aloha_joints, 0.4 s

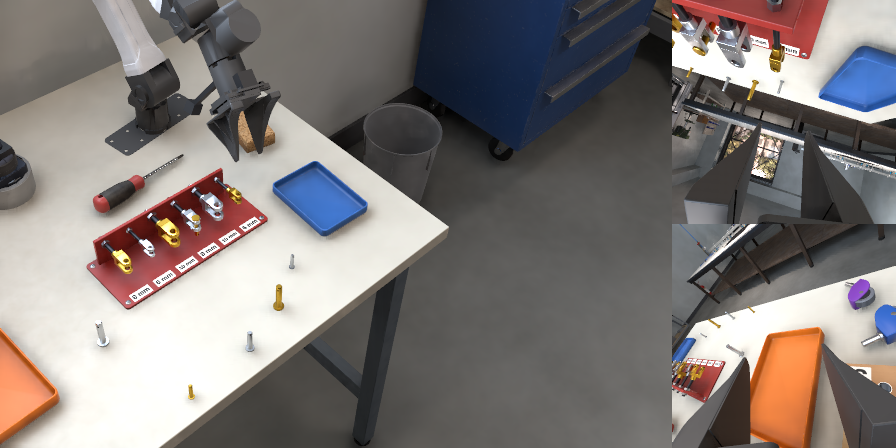R joints -67 -22 156 54 21 106, 275 -362 129, 84 40 -36, 26 -89 -38, 75. L joints 0 -32 139 23 74 -3, 346 256 130, 74 -28 -61, 25 96 -13, 45. Camera 1035 -504 1066, -37 57 -73, 79 60 7
[-0.001, -0.566, 2.426, 0.404, 1.291, -0.055, 0.60, -1.173, -0.390, 2.715, 0.937, 0.366, 1.858, 1.00]

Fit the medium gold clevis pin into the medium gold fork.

[0.205, -0.421, 2.250, 0.586, 1.364, -0.136, 0.36, -1.173, -0.390, 2.715, 0.937, 0.366, 1.858, 1.00]
